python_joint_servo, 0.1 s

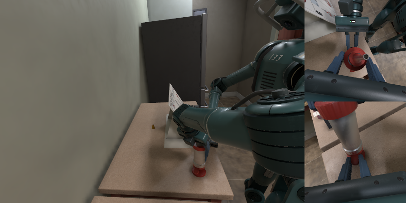R joints 58 20 -105 98 -144 13 20, 342 142 44, 9 85 -52, 99 -11 0, 19. L joints 100 64 -120 118 -65 55 -71, 347 186 154, -17 -49 -86, -94 33 0, 56. Torso joints 508. Base. Camera 276 705 555, 43 -83 -36, -90 -42 -10
right.servo_j([1.006, 0.343, -1.833, 1.710, -2.511, 0.230, 0.351])
right.gripper.move(0.019)
left.servo_j([1.750, 1.123, -2.098, 2.057, -1.127, 0.960, -1.239])
left.gripper.move(0.056)
torso.move(0.508)
base.move(0.000, 0.000, 0.000)

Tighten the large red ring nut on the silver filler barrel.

right.servo_j([1.021, 0.339, -1.848, 1.706, -2.497, 0.218, 0.348])
right.gripper.move(0.000)
left.servo_j([1.741, 1.103, -2.087, 2.036, -1.103, 0.994, -1.308])
left.gripper.move(0.046)
